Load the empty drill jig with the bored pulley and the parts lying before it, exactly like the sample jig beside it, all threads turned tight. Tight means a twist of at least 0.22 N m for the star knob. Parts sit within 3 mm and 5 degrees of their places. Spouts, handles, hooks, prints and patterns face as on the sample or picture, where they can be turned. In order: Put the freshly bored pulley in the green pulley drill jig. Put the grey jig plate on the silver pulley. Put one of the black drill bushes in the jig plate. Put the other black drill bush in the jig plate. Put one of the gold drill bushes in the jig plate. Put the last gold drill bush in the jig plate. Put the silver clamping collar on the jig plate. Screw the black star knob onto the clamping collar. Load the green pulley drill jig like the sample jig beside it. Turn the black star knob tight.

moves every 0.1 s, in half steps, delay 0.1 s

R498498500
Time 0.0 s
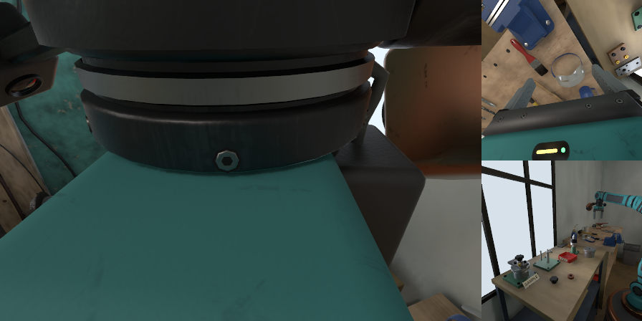C530 R498539266500600500509500600110

R495502509
R490508519500502500500
R480520540500506500500
R471534566500512500500
R460548591500516500500
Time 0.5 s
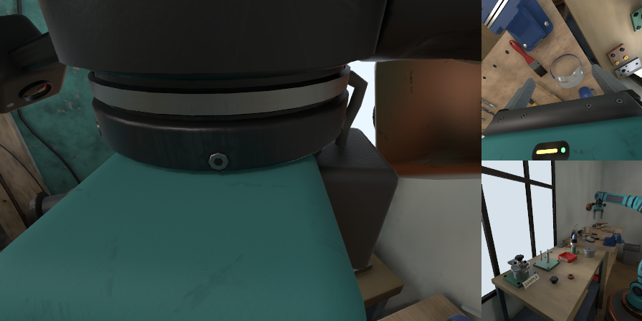C530 R497541270500600500511500599110

R454558610500518500500
R447564621500518500500
R448568627500520500500
R446568627502520500500
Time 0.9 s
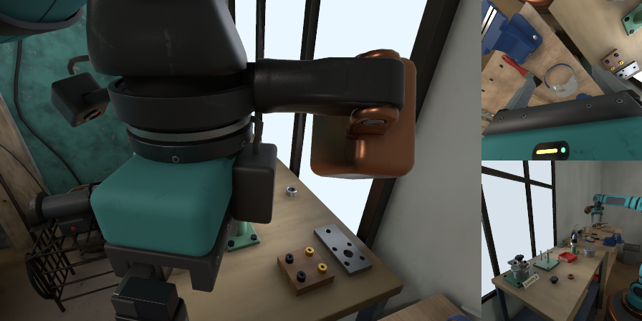C530 R490550286500600499520501598110

R446568629502520498500
R446568627502520498500
R446570627502520500500
R446574625502522500500
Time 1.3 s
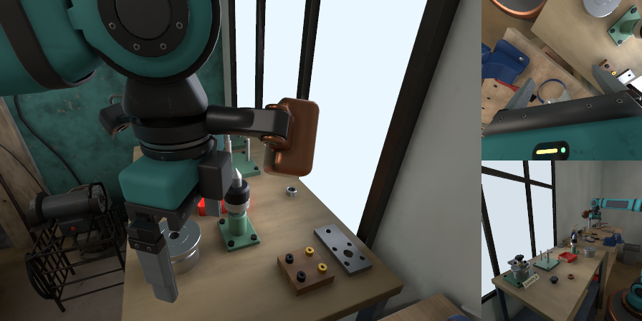C530 R483561305500600499530500595110

R448578623502522500500
R449582621502522500500
R451586616502520500500
R456592606502520500500
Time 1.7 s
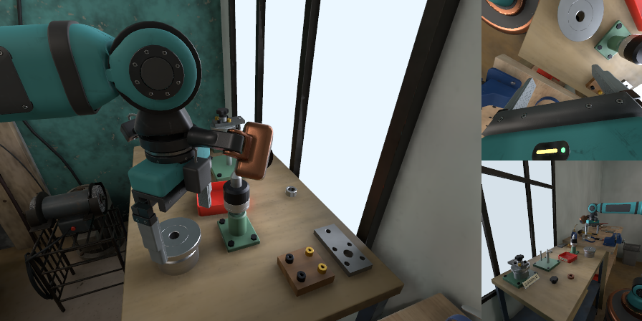C530 R475573324500600500541500591110

R460598591502518500500
R470590568502516500500
R481572542
R490548521
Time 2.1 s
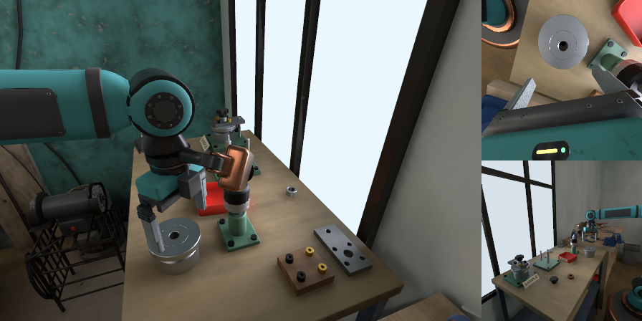C530 R469587337500600500549500587110

hold
R498510502500502500500
hold
hold
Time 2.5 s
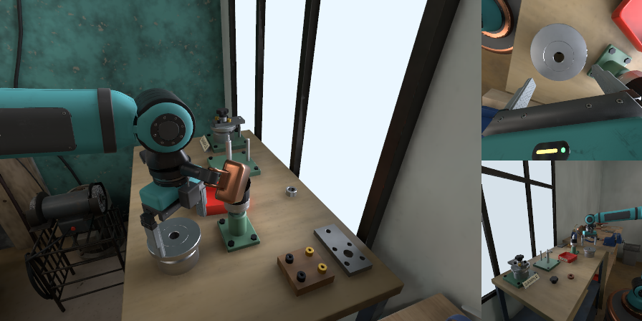C530 R469592339500600500551500586110

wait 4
R496496498
hold
hold
hold
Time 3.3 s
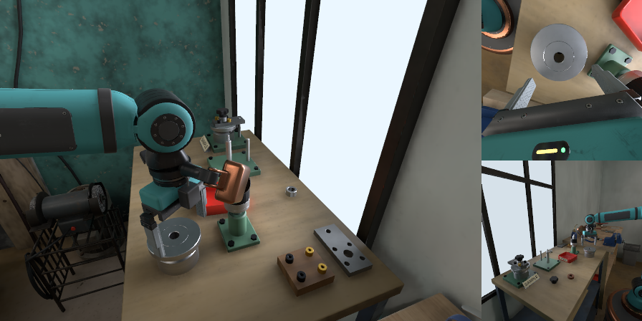C530 R469592339500600500551500586110

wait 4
R500510498
R502524500
R500544500
R496556502
R487550508
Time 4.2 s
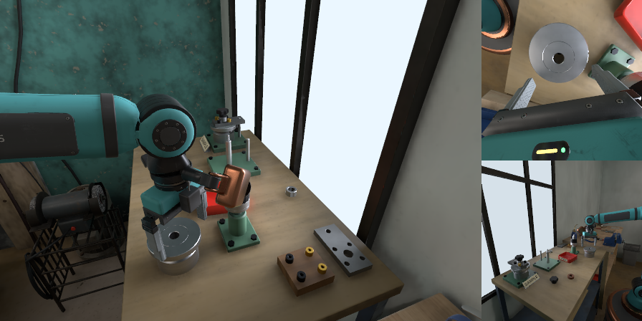C530 R469596339500600500551500586110

R477536511
R472518515
R469506514
R473500513
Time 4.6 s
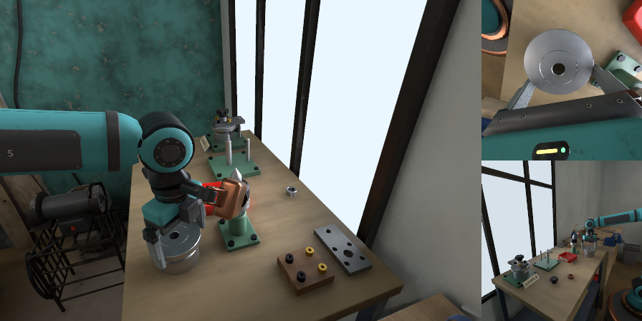C530 R466602341500600500551500586110

R475498513
hold
hold
hold
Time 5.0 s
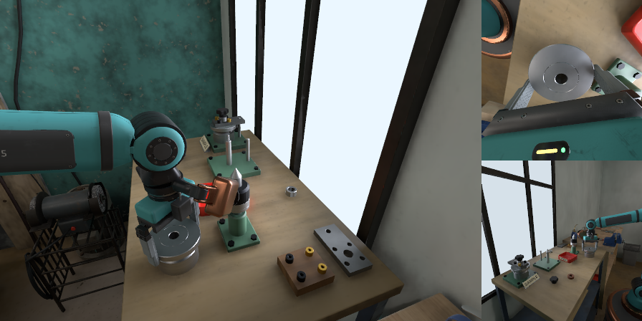C530 R463602343500600500551500586110

hold
R498498500500500500460
R498498500500500500460
R498498500500500500460
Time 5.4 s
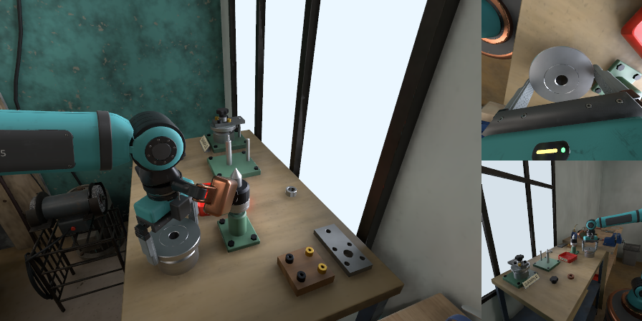C530 R463602343500600500551500586109

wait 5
R498490498
R498480498500498500500
R498458500500496500500
R498432504500490500500
R502404516502482500500
R508380531502476500500
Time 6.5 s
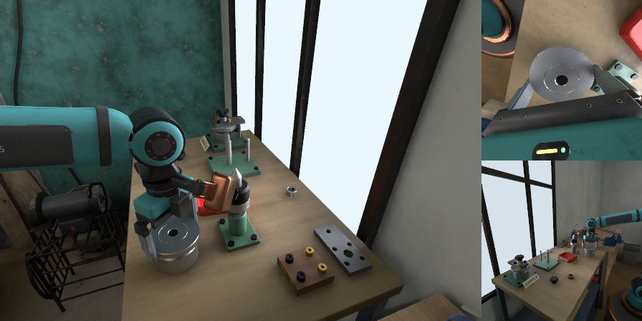C530 R463597343500600500549500587109

R515374557502470500500
R520378582500466500500
R526400608500464500500
R531422625500462500500
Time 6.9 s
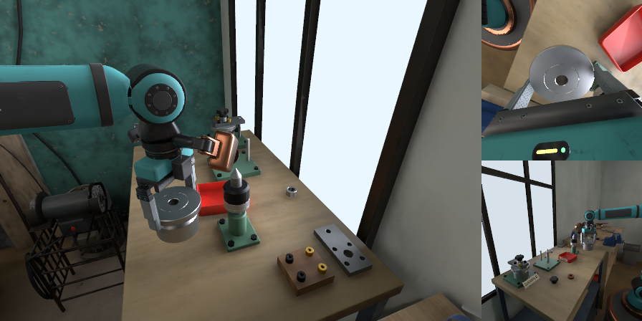C530 R465580352500600500534500594109

R534442637502462500500
R534454641502462500500
R535462645502464500500
R535464645500464500500
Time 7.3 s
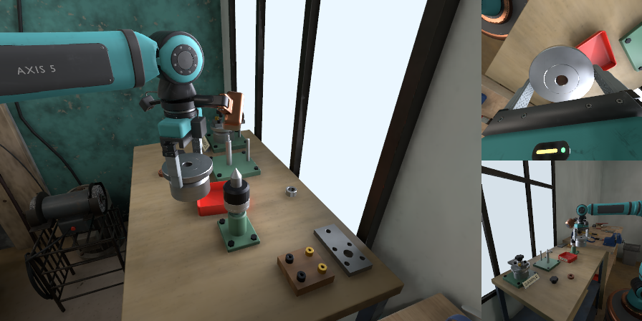C530 R470572372500600500515500599109

R535466647500464500500
R535466647500462500500
R537468647502462500500
R537468645502462500500
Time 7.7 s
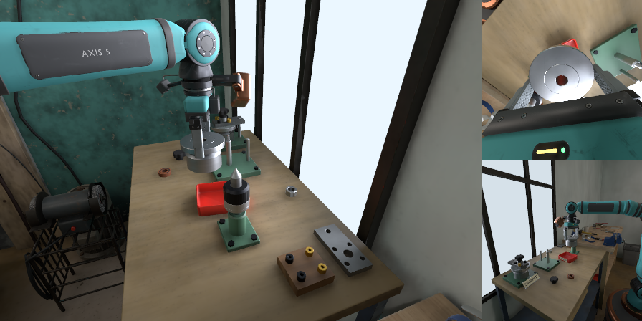C530 R476567395500600499495501600109

R537468645502462500500
R535468645502464500500
R534472641502464500500
R531476631500468500500
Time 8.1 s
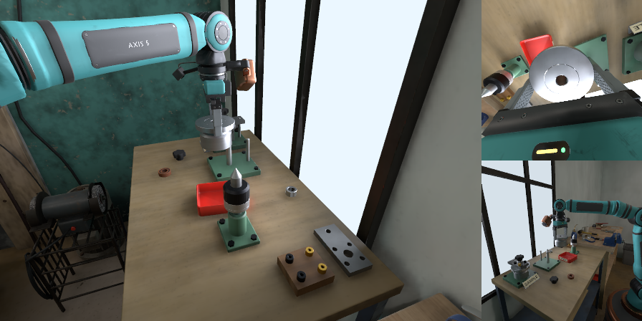C530 R482564417500600500476500597109

R527486612500472500500
R520496590500476500500
R513504561
R506508534502490500500
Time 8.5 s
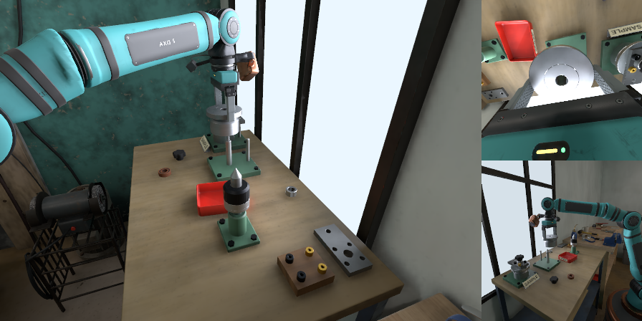C530 R486563434500600499461500592109

R502504514
hold
hold
hold
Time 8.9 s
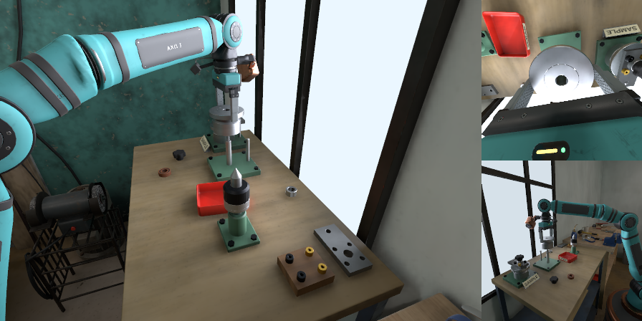C530 R487565438500600500459500591109

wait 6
R498490496
hold
hold
hold
R498488498500500498500
hold
hold
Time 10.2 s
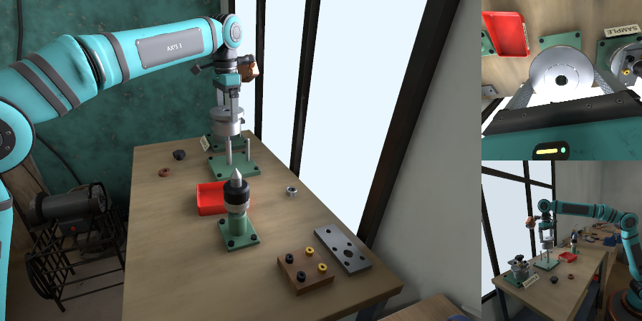C530 R487565437500600500459500591109

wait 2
R500498496
R502508496
R501518494
R500526496
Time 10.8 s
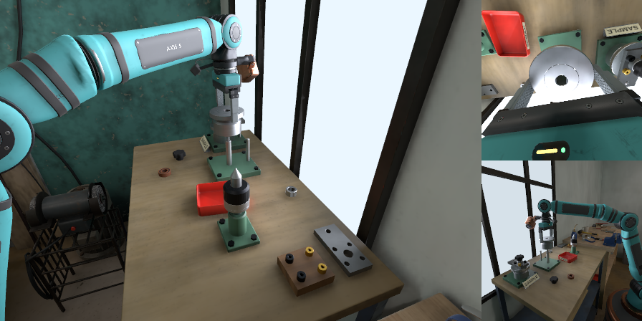C530 R487567437500600500459500591109

R498528496
R498526498
R498522498
R498516498
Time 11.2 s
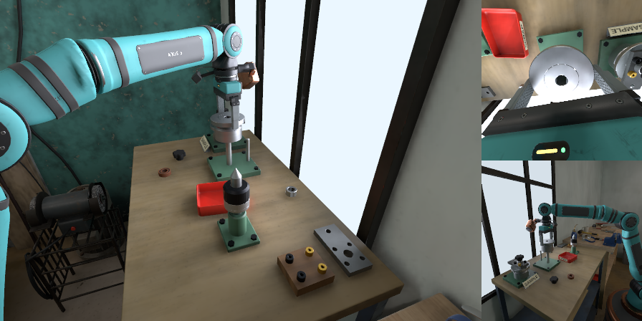C530 R487572437500600500459500591109

R498514498
R498512496
R498508496
hold
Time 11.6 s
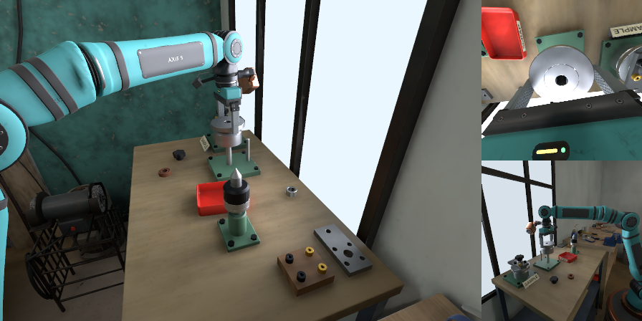C530 R487576437500600500459500591109

hold
hold
R498500496
R498510496
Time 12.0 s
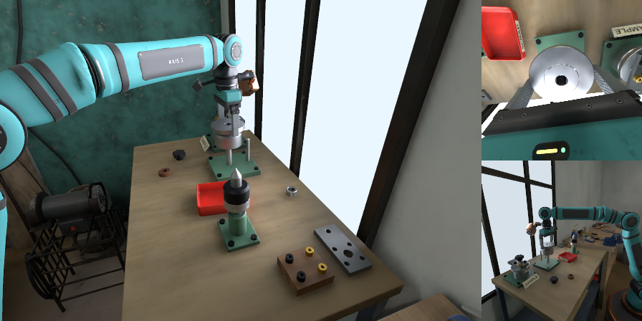C530 R487577437500600501459500591109

R498532496
R500550498
R500564498498500500500
R500570496
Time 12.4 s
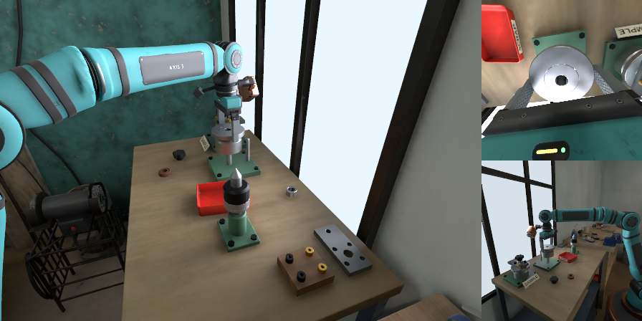C530 R487584437500600501459499591109

R498564496
R498554496
R500540496
R500522496
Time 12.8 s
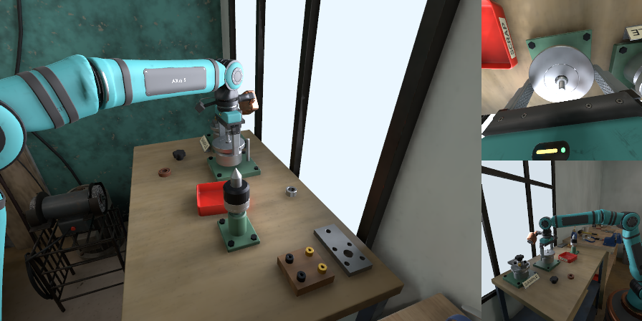C530 R487595437500600500459500591109

R498508496
hold
hold
hold
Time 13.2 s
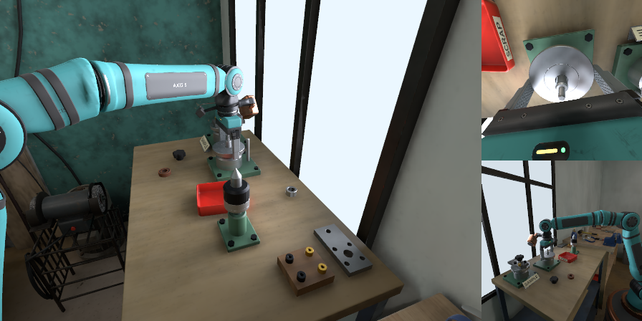C530 R487596437500600500459500591109

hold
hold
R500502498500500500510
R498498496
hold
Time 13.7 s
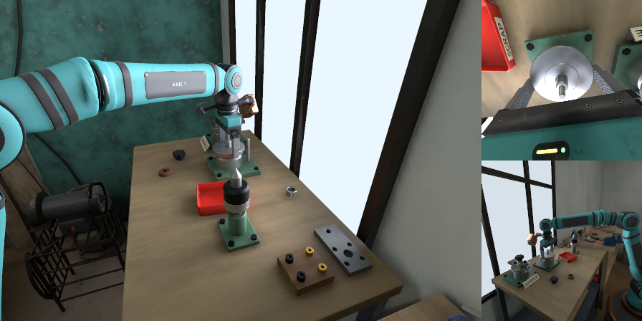C530 R487596437500600500459500591110

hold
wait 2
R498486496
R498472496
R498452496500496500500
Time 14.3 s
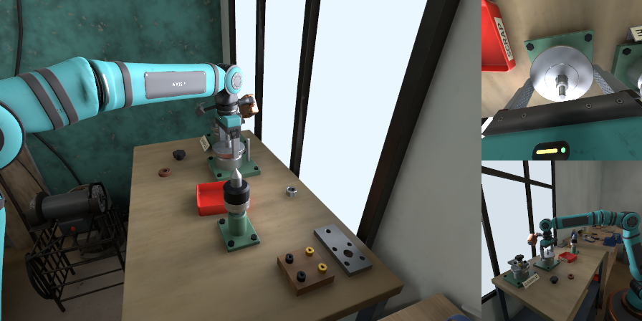C530 R487595437500600500459500591110

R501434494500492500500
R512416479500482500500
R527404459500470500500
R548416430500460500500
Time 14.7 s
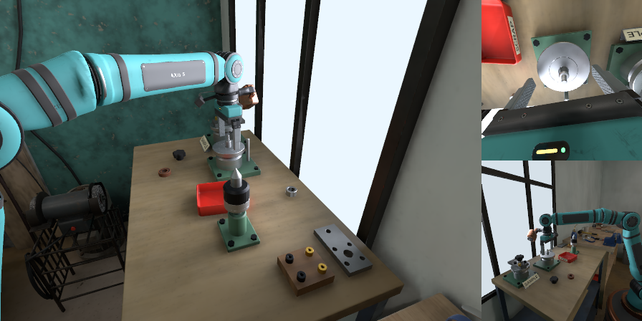C530 R489584435500600500452500588110

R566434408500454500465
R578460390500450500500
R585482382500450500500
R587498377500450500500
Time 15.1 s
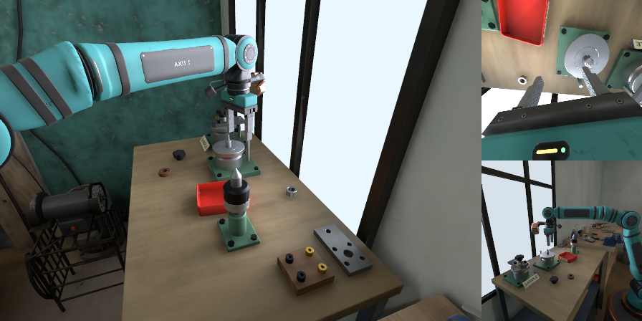C530 R500576420500600500432500573075

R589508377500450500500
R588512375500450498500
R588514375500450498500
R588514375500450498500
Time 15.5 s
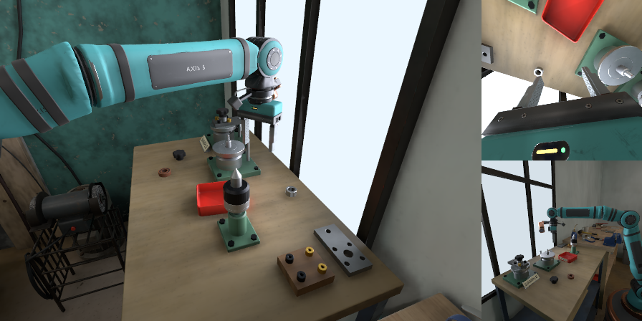C530 R514578402500600501415500553075

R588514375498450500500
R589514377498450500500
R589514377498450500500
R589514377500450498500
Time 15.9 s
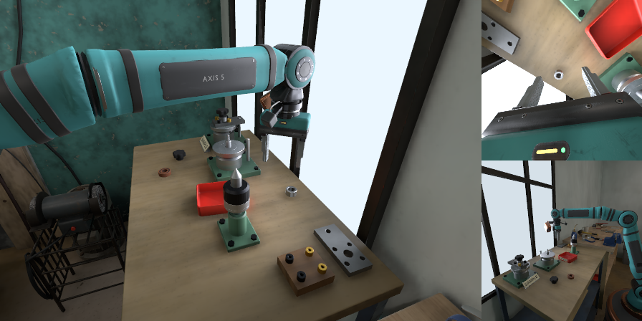C530 R527581383499600500404499528075

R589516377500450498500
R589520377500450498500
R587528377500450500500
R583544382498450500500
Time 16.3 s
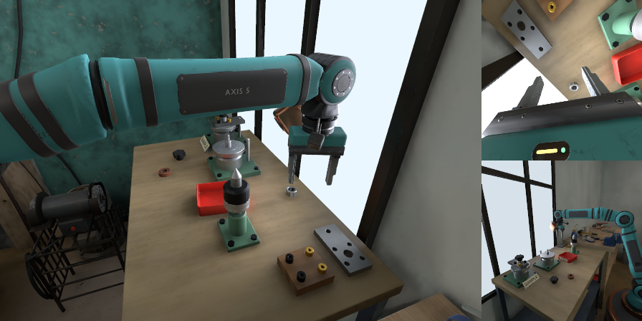C530 R541584365500600501400500502075

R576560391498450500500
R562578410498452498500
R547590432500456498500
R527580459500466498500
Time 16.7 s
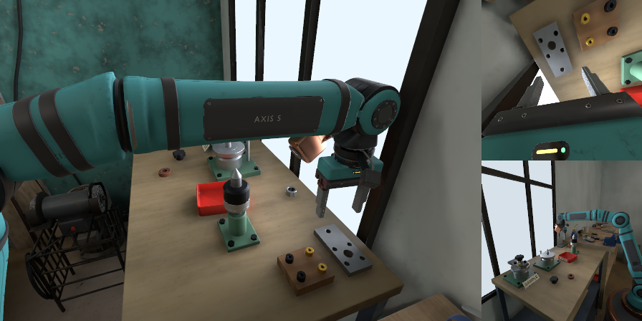C530 R552595350500600500403500476075

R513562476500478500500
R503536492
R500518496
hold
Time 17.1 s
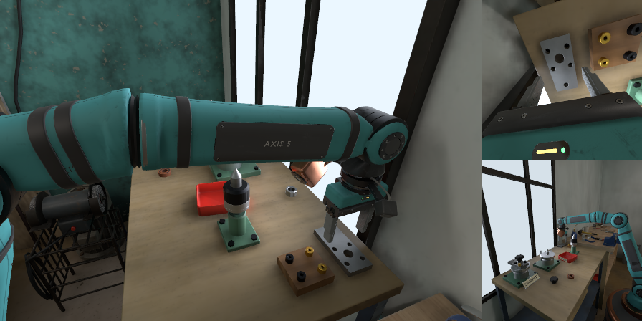C530 R554603348500600500406500467075

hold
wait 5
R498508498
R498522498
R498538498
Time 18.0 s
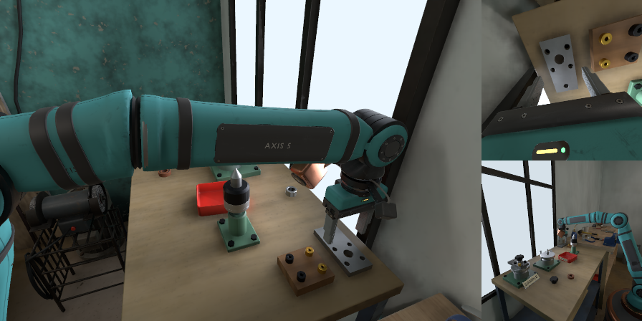C530 R554604348500600500406500467075

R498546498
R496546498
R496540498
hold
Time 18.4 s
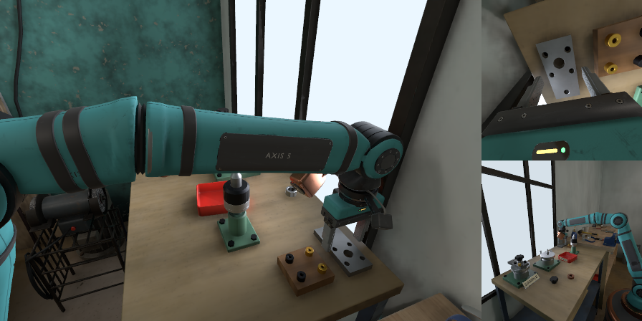C530 R554611348500600500406500467075

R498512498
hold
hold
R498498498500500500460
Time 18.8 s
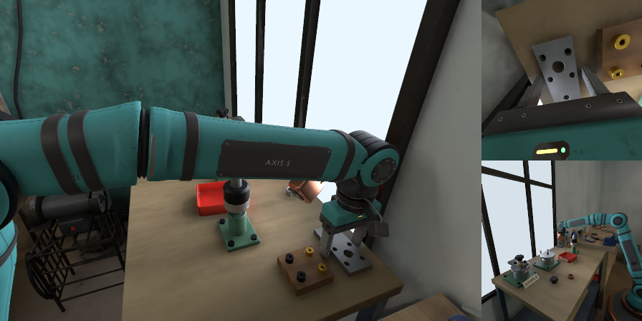C530 R554614348500600500406500467075

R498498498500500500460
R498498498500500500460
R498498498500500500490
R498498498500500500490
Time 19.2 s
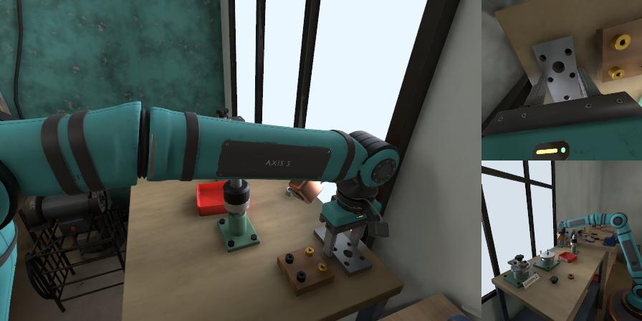C530 R554614347500600500406500467057

R498498498500500500490
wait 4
R498486500
R496474502
R488454516500510498500
R474438533500520498500
R456430559500534498500
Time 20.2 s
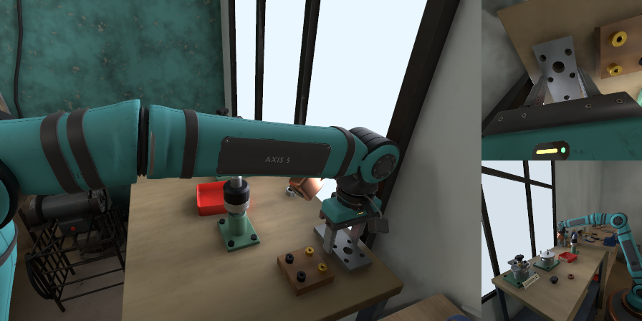C530 R553610349500600500404500471057

R445428579500542500500
R436434592502548500500
R433436598502550500500
R429442601502550500500
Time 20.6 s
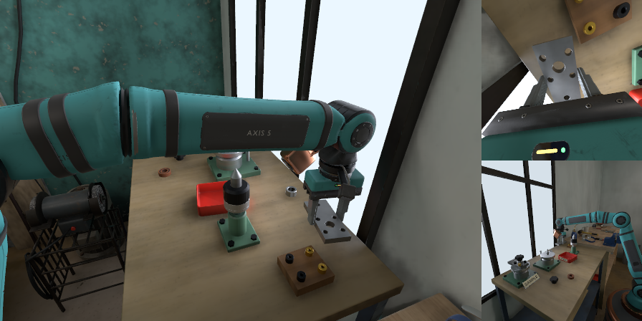C530 R544601362500600500400500494057

R429448601500550500500
R427452603500550500500
R427452603500550500500
R427452603502552500500
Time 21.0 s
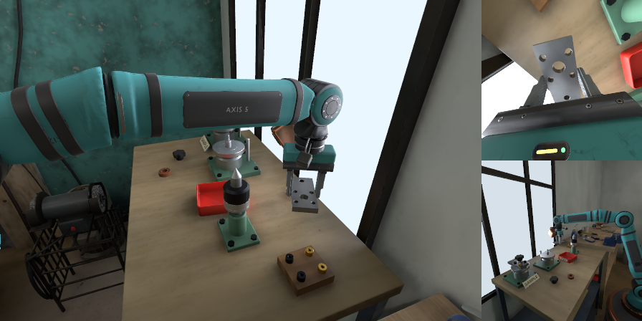C530 R534594378500600499402500521057

R427454603502552500500
R427456603502552500500
R426458605500550500500
R426458605500550500500
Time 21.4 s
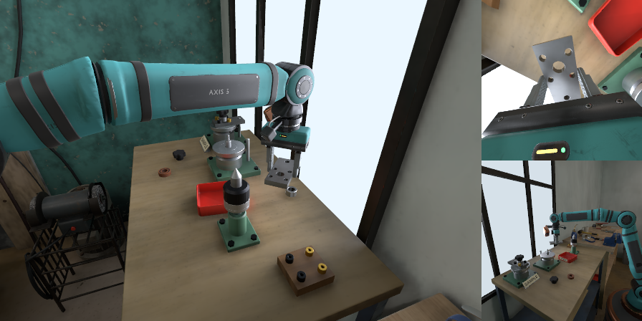C530 R523588394500600500412500547057

R426458605500550500500
R428458605502552500500
R428458605502552500500
R428458605502552500500
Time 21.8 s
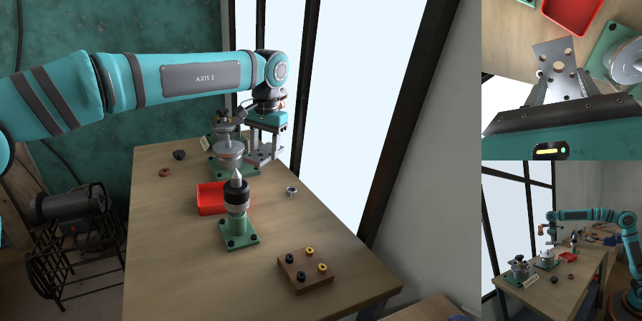C530 R512583410500600500427500569057

R426460605500550500500
R426462605500550498500
R425466603500550500500
R431472597500546500500
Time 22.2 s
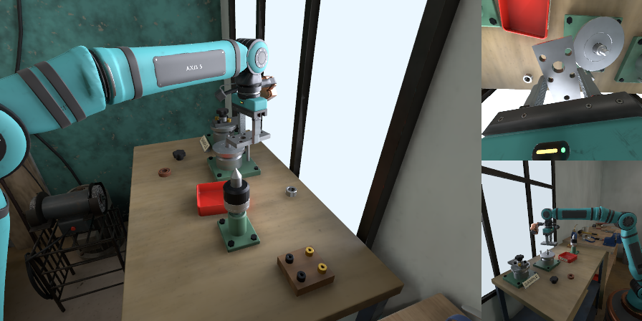C530 R501578427500600500448500586057

R439480585502542500500
R455492562500530500500
R470500538
R484502518500508500500
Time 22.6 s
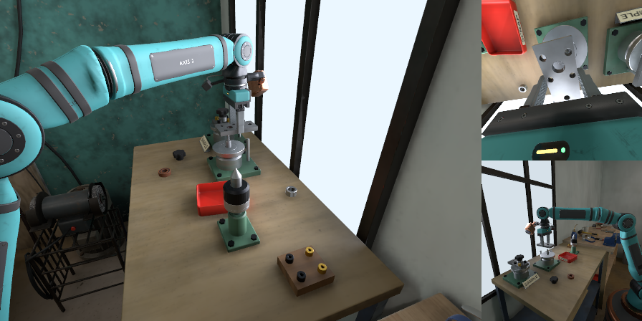C530 R493577438500600500465500594057

R493500507
hold
hold
hold
hold
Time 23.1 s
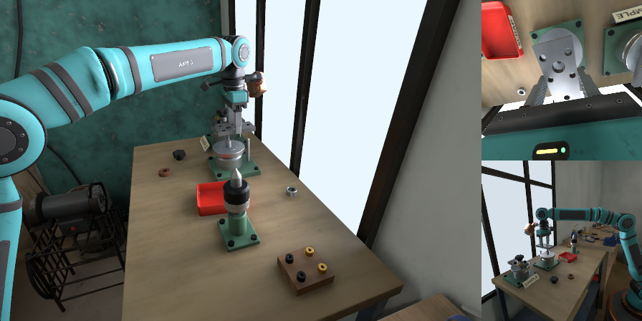C530 R493578439500600500466500594057

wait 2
R498502496
R498512496
R498526496
R498532498
R498532498
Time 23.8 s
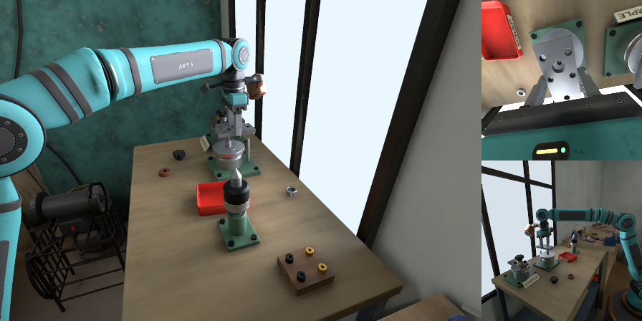C530 R493581439500600500466500594057

R498526498
R498520498
R498516498
R498518498
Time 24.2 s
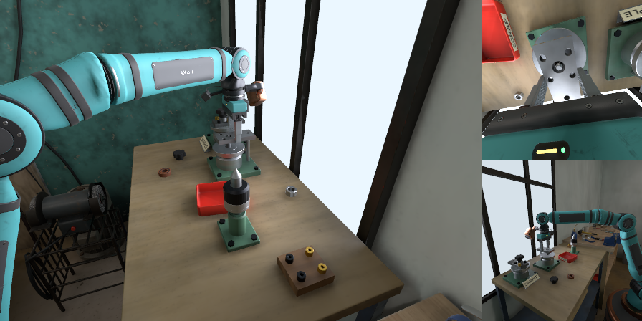C530 R492587439500600500467500594058

R498522498
R498520498
R498516498
hold
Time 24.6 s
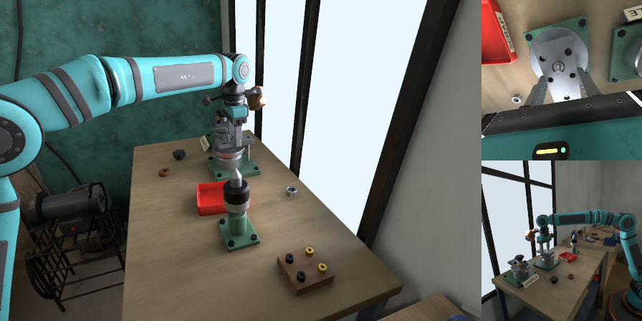C530 R493590439500600500466500594057

R498500498
hold
hold
R498498498500502500513
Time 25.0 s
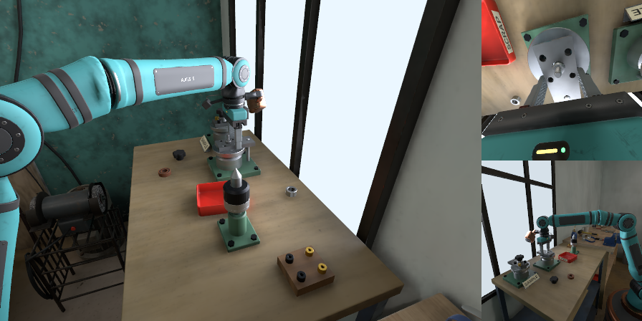C530 R493592439500600500466500594057

hold
hold
R498500498500500500500
hold
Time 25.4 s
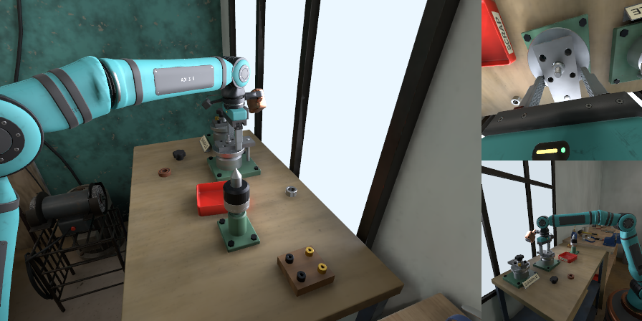C530 R493592439500600500467500594070

hold
hold
R498486498
R500472496
R508456483500496500500
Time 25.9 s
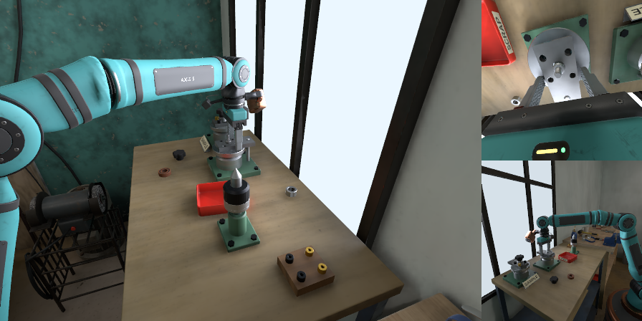C530 R492591439500600500467500594070

R520446465500490500500
R543452433500480500500
R561464404500474500500
R577482382500470500500
